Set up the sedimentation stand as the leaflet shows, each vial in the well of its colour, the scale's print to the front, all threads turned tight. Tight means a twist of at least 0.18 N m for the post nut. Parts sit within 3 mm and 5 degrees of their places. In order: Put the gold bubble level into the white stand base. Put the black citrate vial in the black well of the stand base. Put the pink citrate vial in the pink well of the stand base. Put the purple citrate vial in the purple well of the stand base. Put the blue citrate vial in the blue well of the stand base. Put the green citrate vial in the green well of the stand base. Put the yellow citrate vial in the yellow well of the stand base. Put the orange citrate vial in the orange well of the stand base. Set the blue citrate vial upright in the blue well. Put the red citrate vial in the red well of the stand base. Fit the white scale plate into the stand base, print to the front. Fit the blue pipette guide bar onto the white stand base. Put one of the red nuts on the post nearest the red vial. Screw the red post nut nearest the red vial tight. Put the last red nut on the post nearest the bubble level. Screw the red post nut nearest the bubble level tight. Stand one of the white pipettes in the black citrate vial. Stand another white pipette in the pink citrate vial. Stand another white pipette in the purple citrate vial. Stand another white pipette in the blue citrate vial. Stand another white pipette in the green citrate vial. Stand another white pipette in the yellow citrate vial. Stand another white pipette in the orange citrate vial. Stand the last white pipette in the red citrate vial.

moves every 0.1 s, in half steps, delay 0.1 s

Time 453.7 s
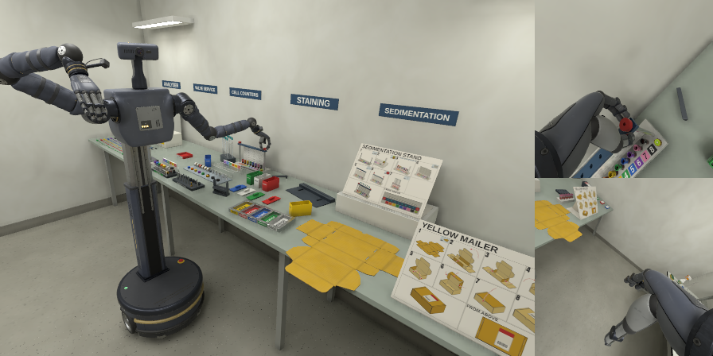C521 R352544510500600500572500431096t515488623i521606624m504606625r487607622l472604602e256511541 L498644779500600500421500438028t515475625i524433625m506432625r490460558l478459553e408607731

L500502500500394500500r500500503
L500500500500394500500r500500502l500500502
L500500502500392502500r500500502
L500500502500394502500r500500502
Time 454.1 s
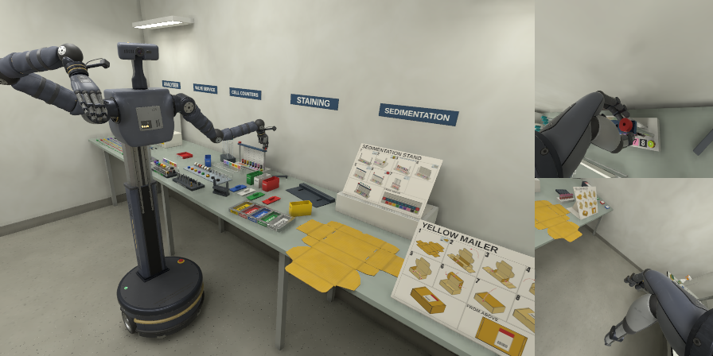C521 R352544510500600500572500431096t515488623i521606624m504606625r487607622l472604602e256511541 L499644779501600500498500400029t515475625i524431625m506432625r490460563l478460557e424608720

L500500500500416502500r500500502l500500502
L498500500500446502500r500500502
L496500500500472502500
Lr500500501l501501501
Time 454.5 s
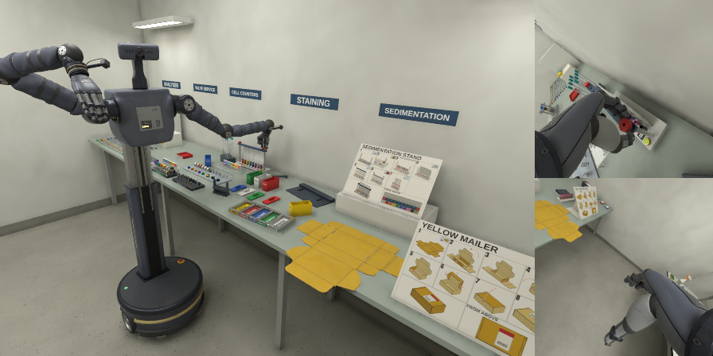C521 R352544510500600500572500431096t515488623i521606624m504606625r487607622l472604602e256511541 L499644779500600500541500409029t515475625i524431625m506432625r490460565l478460559e437599717

hold
hold
hold
hold
